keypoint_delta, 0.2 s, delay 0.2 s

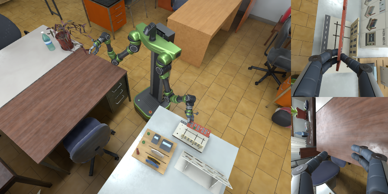R -592 1229 1384, -59 71 -39, 32 65 69, 59, tips 0 -39 145, 12 38 146, -12 38 146. L 421 1459 668, 25 86 -44, -54 -25 -80, 0, tips 0 8 144, 12 -8 147, -12 -7 146. Base. Camera 2386, -1 84 55, 100 1 0

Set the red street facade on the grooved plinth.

R500500500498497497501503503t500500500i500500500m500500500 L500580501500499500500499500t500474485i500525487m500522488 B500500500
